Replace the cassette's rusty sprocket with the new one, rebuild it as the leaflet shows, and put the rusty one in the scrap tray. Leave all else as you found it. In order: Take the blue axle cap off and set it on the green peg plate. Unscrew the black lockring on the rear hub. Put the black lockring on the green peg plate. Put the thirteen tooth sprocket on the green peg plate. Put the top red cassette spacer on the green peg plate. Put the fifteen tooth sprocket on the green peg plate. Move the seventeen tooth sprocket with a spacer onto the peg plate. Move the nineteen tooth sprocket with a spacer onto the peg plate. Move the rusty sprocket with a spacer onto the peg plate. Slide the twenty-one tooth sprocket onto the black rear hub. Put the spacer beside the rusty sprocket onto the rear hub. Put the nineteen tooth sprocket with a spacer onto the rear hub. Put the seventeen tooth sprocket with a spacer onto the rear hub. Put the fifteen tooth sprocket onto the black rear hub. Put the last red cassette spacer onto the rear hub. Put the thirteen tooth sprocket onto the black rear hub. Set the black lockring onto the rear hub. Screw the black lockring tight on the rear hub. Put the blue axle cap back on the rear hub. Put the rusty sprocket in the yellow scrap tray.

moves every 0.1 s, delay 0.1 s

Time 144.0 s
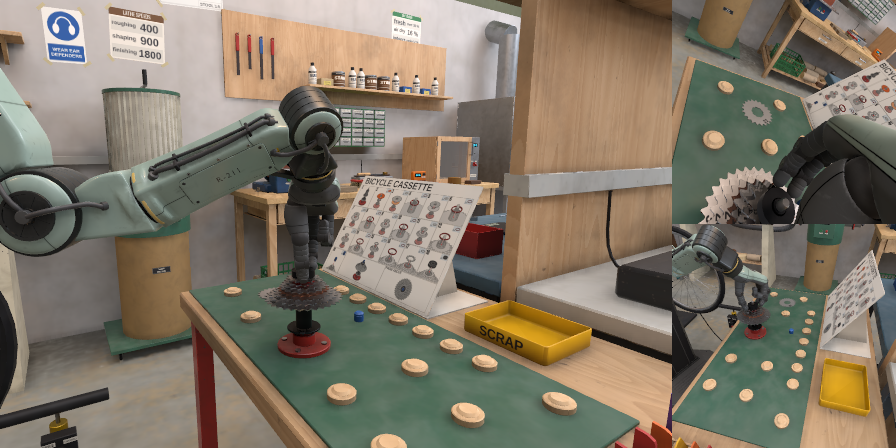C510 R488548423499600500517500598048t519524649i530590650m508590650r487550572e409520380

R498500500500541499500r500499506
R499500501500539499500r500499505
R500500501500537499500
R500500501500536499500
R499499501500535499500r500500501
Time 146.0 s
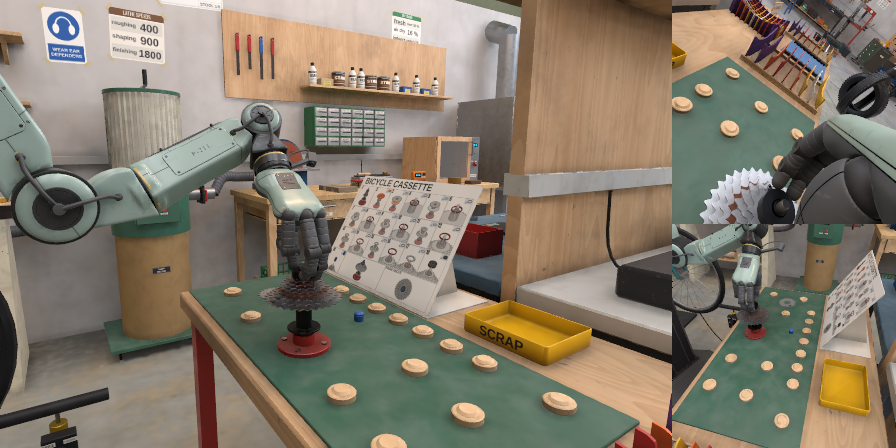C510 R487548424500600500551500414036t519528649i531583650m508583650r487549580e403519399

Rt500503500i500501500m500496500
Rt500504500
Rt501506499i499495500m500497499r500500499
R500500500500495500500t501514496i499491498m499493497r500500496
R500501500500487500500t501511497i499493498m499494497
R500500500500475500500t501512497r500500496
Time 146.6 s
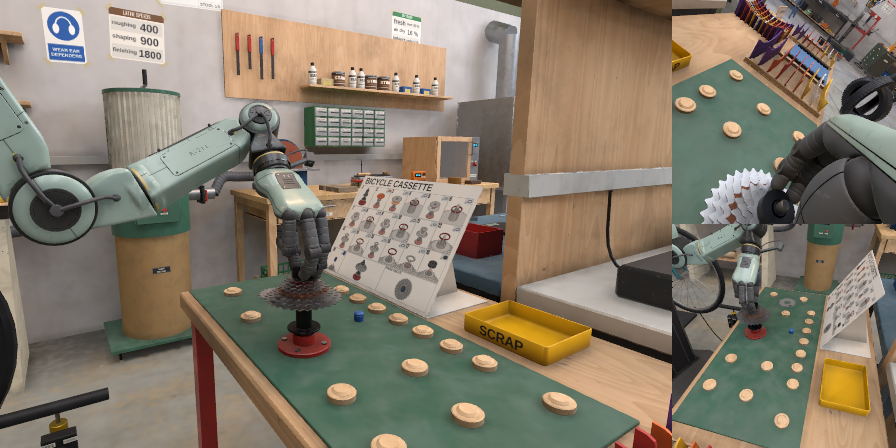C510 R487548424500600500556500417032t520531648i531582650m508581650r487549577e402520399

R500500500500464500500t501513497i499493499m500494498r500500497
R500500499500459500500t501517496i499491499m500492498r500500497
R500500499500459500500t501520495i499489498m500490497r500501497
R500500499500462499500t501523493i499488497m500489496r500501497
R500500499501464499500t501523494i499487497m500488496r500501497
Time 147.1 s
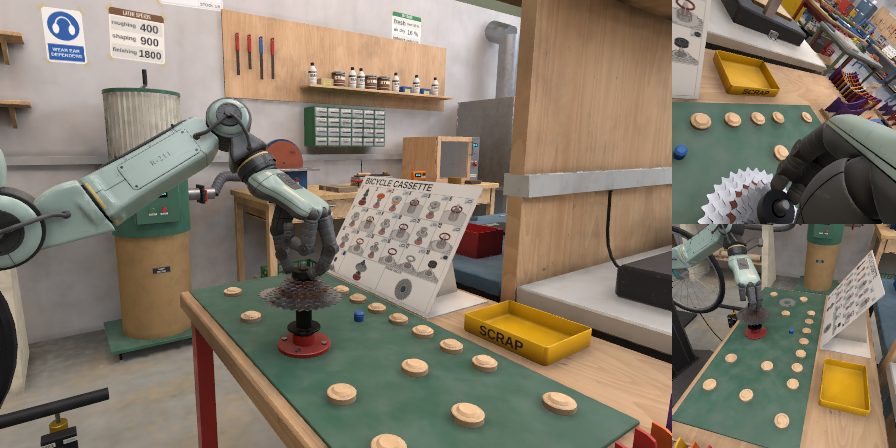C510 R487548424500600499598500480031t520531648i531582650m508580649r487550571e389526386

R500500499501465500500t500521494i499489497m500490496r500501497
R500500499501466500500t500519495m500490497r500501497
R500501499501466500500t500518496i498490498m500491498r500501498
R500501499500466500500t500516496i498491498m500492497
R500501499500466500500t500515496i499492498m500492497
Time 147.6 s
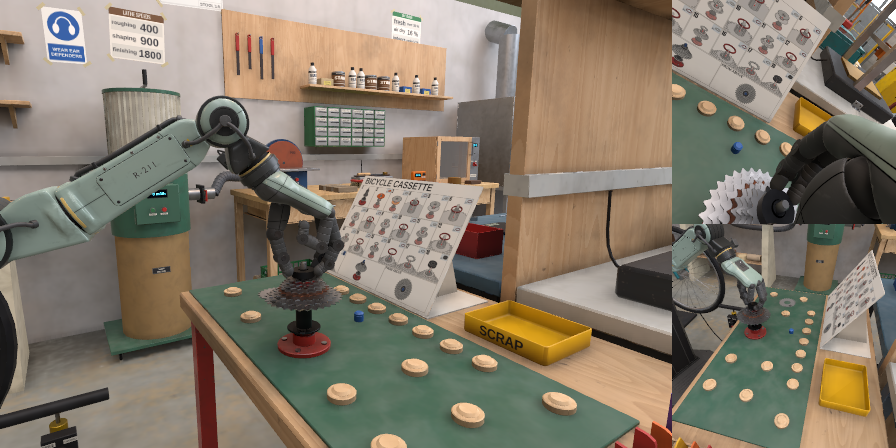C510 R488548424501600499589500546031t520531648i531582650m508580650r487551568e389527380

R500501499500465501500t499514497m500493498
R500501499500464501500t499513497i499492498
R500501499501463501500
R500501499500461502500
R501501499500458502500i499493498
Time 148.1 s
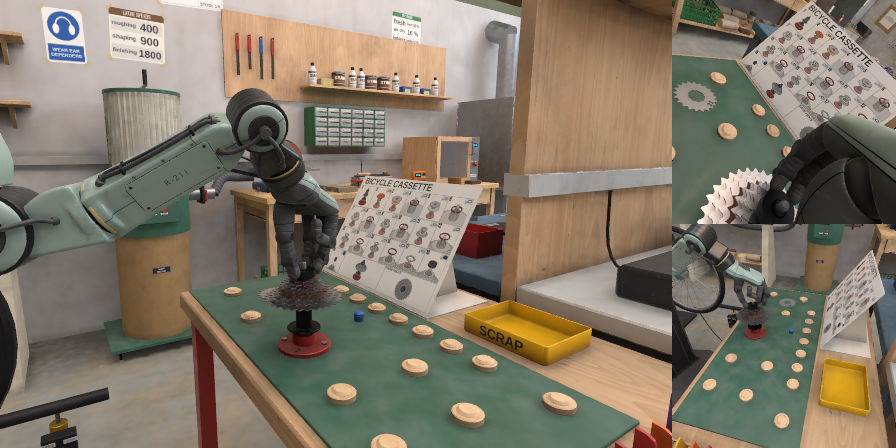C510 R488548424501600500538500593031t519531648i531582650m508581650r487551568e402523379

R501501499500456501500t500512497
R501501499500456501500
R501501499499463502500
R500501500499474502500t500513497
R500501499499485501500t500506499i499496500m500497499
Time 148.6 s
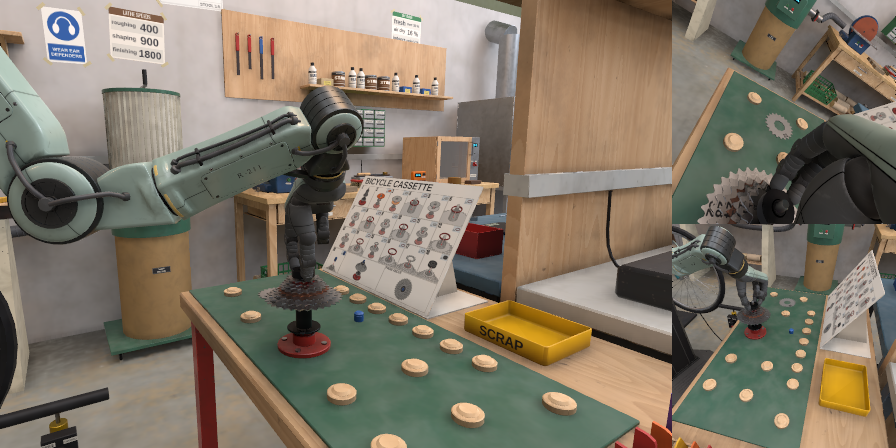C510 R488548424501600501467500594031t520531648i531582650m508580650r487551568e421514382

Rt499500500i500501500m500501500
R500501499499501501500t500499500
R500501499500504501500
R500501499500508501500t500499500i500501500m500501500
R500501499500514501500t500498500m500502500
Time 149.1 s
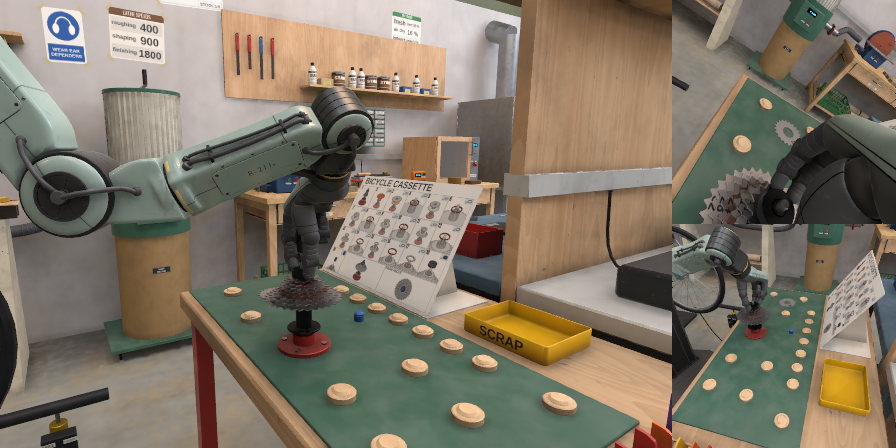C510 R488548424500600500469500595035t520529648i531584650m508583650r487551568e421514382

R499501499499524500500t500495500i500505500m500506500r500499501
R499500500499535500500t500494500i499508500m500508500r500498506
R499499500500541500500i499506500m500505500r500497508
R498500500500542499500i500501500r500498507
R498500501500541499500r500500506
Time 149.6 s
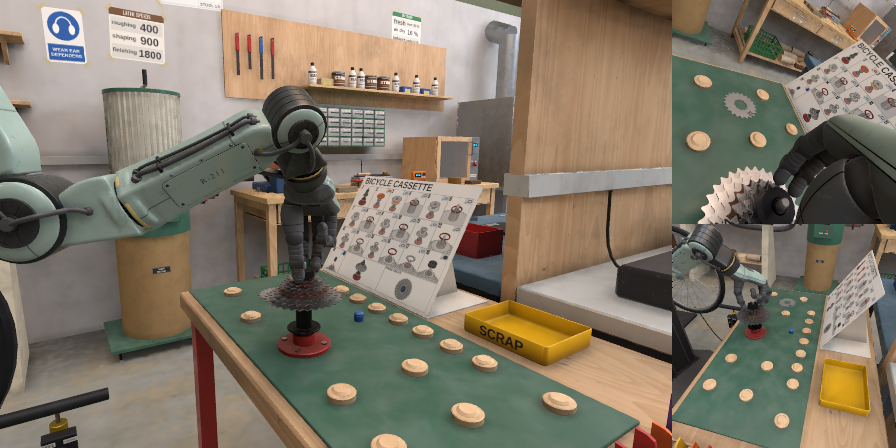C510 R488548423499600500533501594048t520523648i531591650m508590650r487548575e404522380

R499500501500539499500t500499500i500498500
R499500501500537499500
R499500500500535499500r500500501
R500500500500535499500
R500500501500534500500
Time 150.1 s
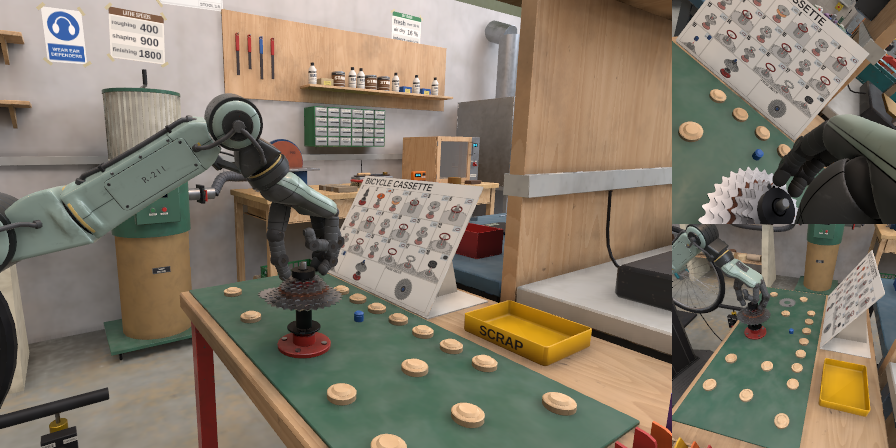C510 R488548423500600500584500555048t520523648i531589650m508590650r487549579e391526380

R499500501499534500500
R499501501499535500500
R500501502499535499500
R500500502499535500500
R500500501499536500500
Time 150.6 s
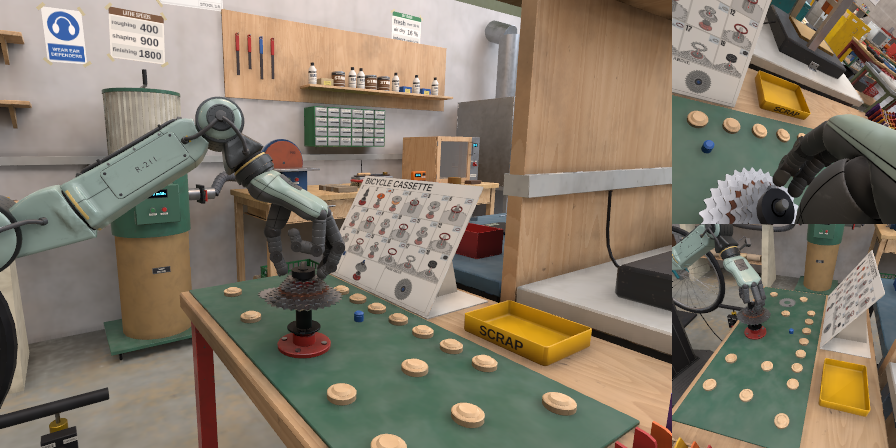C510 R487548424500600501600500490048t520523648i531589650m508590650r487549579e388527383

R500500501499538500500
R500500502500540501500
R500500502500542501500
R500500501499535501500
R500500501498524501500i500499500m500498499
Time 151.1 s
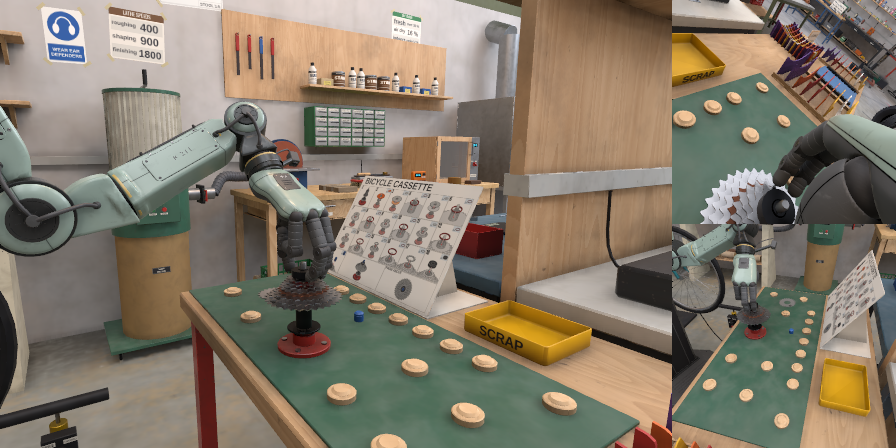C510 R487548424501600501562500421048t520523648i531589650m508590650r487549579e400521397

R500500501499513501500t500504500i500496500m500495499
R500499500500505501500t500507500i500492500m501492500
R500499500500502501500t500510500i500495500m501496500
Rt500503500i500495500m500496500
Rt500499500i500499500m500499500
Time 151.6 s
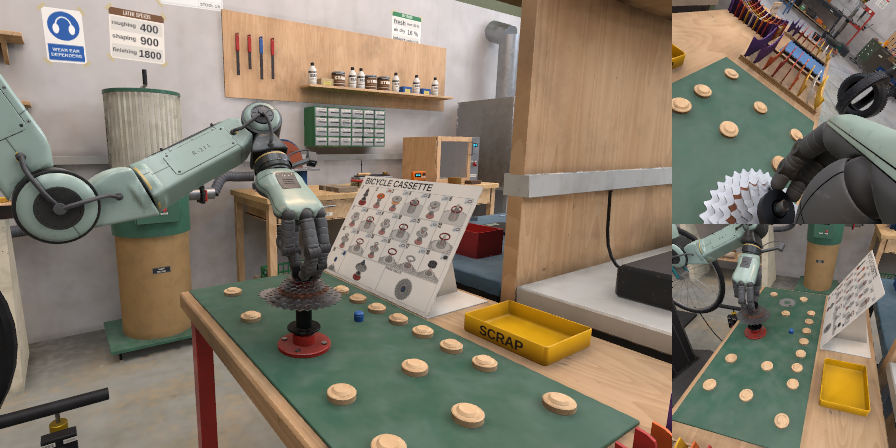C510 R487548424500600500551500414035t520529649i531583650m508584650r487549579e403519400

Rt501510497i499493498m499493498r500500498
Rt502523494i499488497m499489496r500500496
R499500500500494500500t503528492i498486496m499487495
R499500500500487500500t502526493r500500497
R500500499500475500500i498486497m500487496r500500497
R500500499500463500500t501524493m500488496r500500497
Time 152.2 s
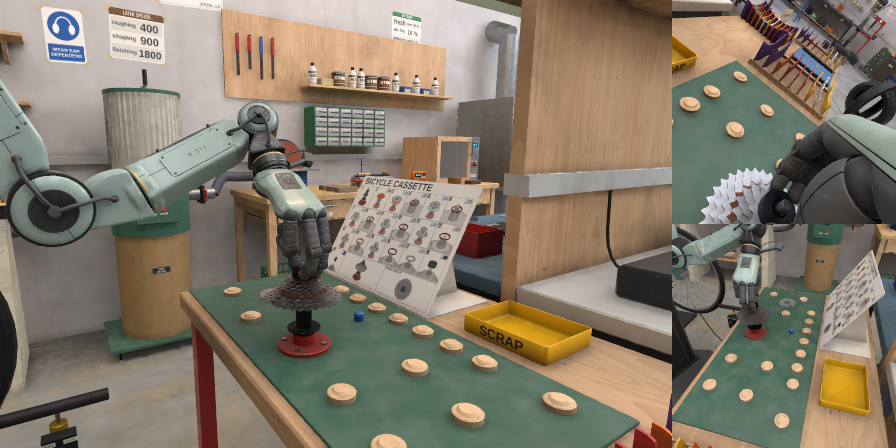C510 R488548424500600500563500423031t520532648i531581650m507581649r487549575e399522396

R499500499500459500500t502523494i499487497m500489497r500501497
R499500499500459500500t501521494i499489497m500490497r500501497
R499501499501461499500t501518495i498490497m500491497r500501497
R500501499501463499500t501516495m500492497r500501497
R500500499500465500500t501515496i498491498
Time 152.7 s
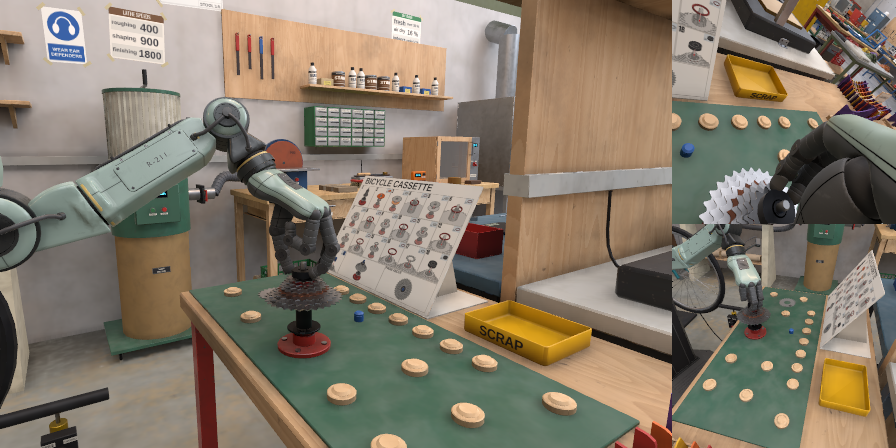C510 R487548424500600500599500487031t520531648i531581650m507581650r487550570e388527384

R500501499500466500500i499491498m501493498r500501498
R500501499501466500500t500517496i499490498m501492498r500501499
R500500499501466500500t500518495m500492497
R500501499501466500500t500518496
R500501499500465501500t501517496
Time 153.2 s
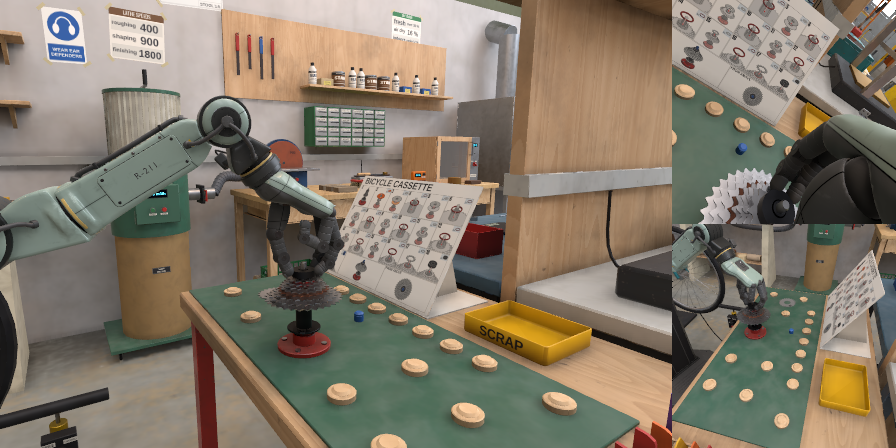C510 R488548424501600500586500551031t520531648i531581650m508581650r487551567e390526380

R500501499500463501500
R501501499500462501500
R501501499500461501500t501516496
R501501499500458501500
R501501499500456501500i498491498m500493498
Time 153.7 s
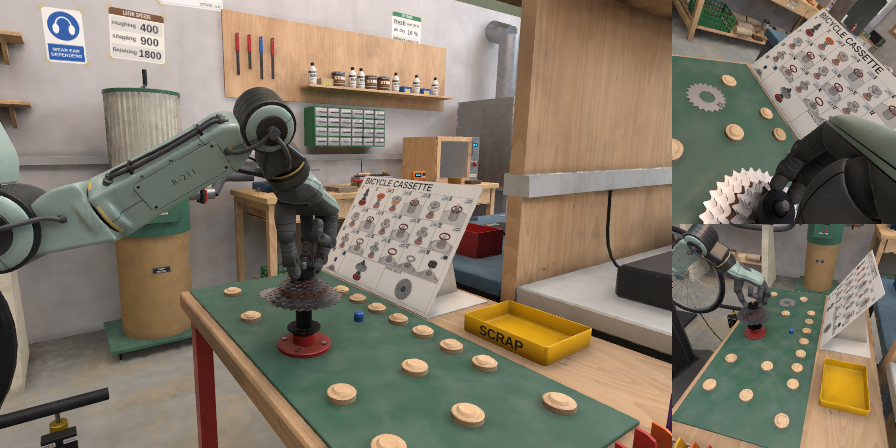C510 R488548424501600500530500595031t520531648i531581650m508581649r487551567e407521380

R501501499500456501500
R501501499500463501500
R501501500500474501500t500514497
R501501500500485501500t500507499i499496499m500497499
R501501499499494501500t499500500i501500500m500501500
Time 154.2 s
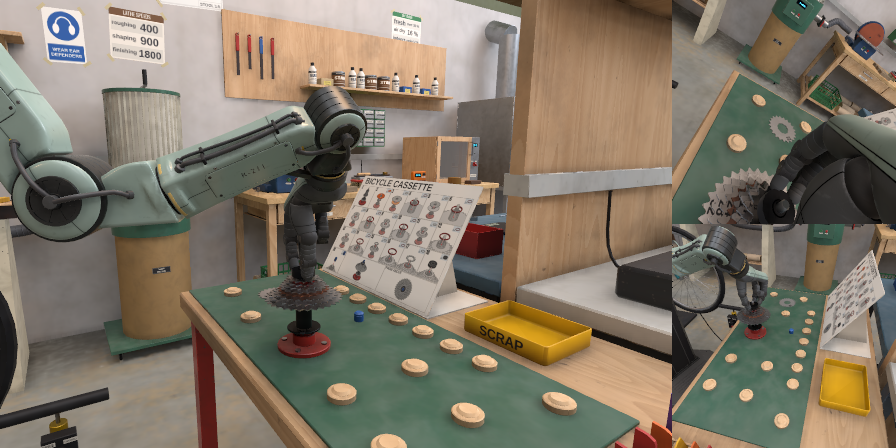C510 R488548424501600501468500595031t520531648i531581650m508581649r487551567e421514382

R500501499499500501500t500499500i500501500
R500501499499504500500
R500501499500509500500t500499500i499501500m500501500
R500501499500514500500t500499500i500501500m500501500
R500500499500523500500t500495500i500505500m500505500r500499501
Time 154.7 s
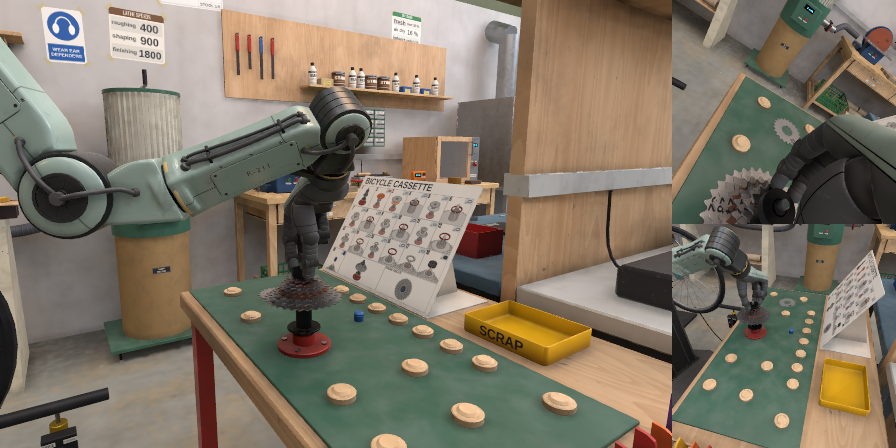C510 R488548423500600500472500596036t520529648i531584650m507584650r487551567e419515382

R499500500500534500500t500494500i500508499m500507500r500498506
R499500500500541500500m501505500r500497508
R498500500500543500500i500502500r500498508
R498500501500541499500i500499500r500500506
R499500501500539499500i500498500
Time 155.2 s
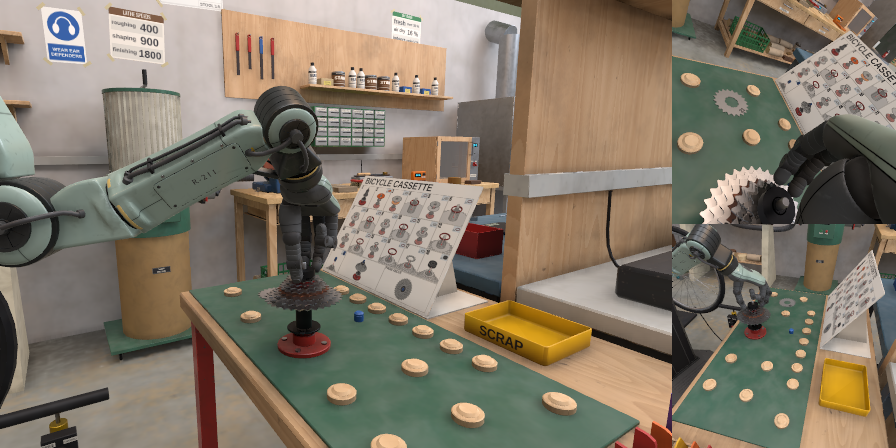C510 R488548423499600500541500591048t520523648i531591650m508590650r487548577e400524379

R500500501500537499500r500500502
R500500500500535499500
R499500501500534500500
R499500501499534500500
R499500501499534499500
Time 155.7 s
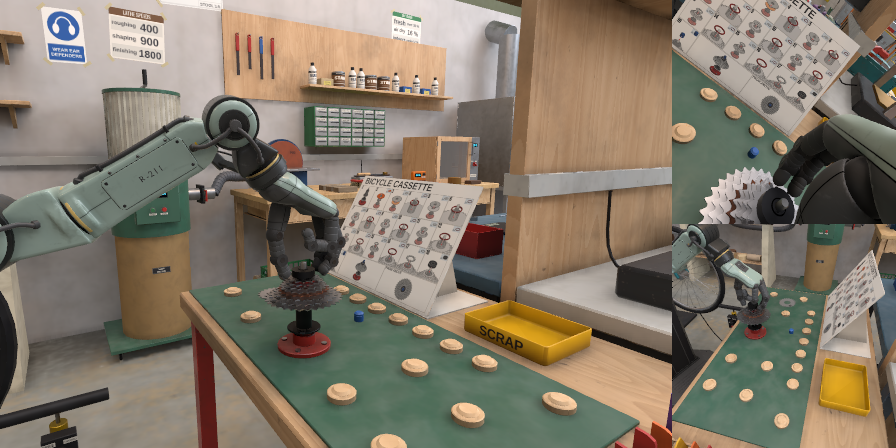C510 R487548423499600501587500549048t520523648i531590650m508590650r487548579e390527380

R499501501499534499500
R500501501499535500500
R500500501499536500500
R500500502499537500500
R500500502500538500500
